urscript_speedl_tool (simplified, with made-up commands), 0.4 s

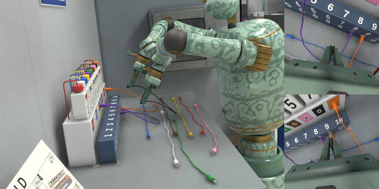R -86 343 1543, -50 86 -1, 12 8 99, 12. L -30 396 1416, -48 87 -10, -19 1 98, 12. Base. Camera 504, -2 25 97, 100 9 0

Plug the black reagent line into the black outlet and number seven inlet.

right: speedl(in_tool([0.139, -0.028, 0.121, 0.17, -0.01, -0.25]), a=5)
right: rq_move(254)
left: speedl(in_tool([0.061, 0.030, 0.166, -0.16, 0.00, 0.25]), a=5)
left: rq_move(254)
set_base([0.000, 0.000, 0.000])
